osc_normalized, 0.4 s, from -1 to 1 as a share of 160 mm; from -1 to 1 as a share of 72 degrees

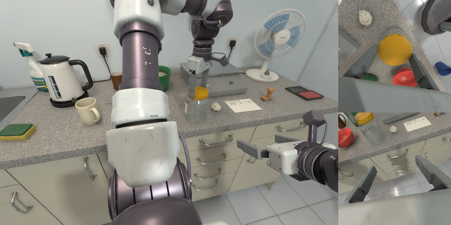R 387 322 117, 9 85 -53, 100 -9 3, 104. L 310 604 142, 0 0 -100, -80 -61 0, 81. Camera 74 89 433, 18 79 -58, 97 -23 0

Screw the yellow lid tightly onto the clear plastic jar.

[0.000, 0.000, 0.000, 0.000, 0.000, 0.000, -1.00, 0.004, -0.004, -0.001, -0.002, 0.001, 0.000, -1.00]
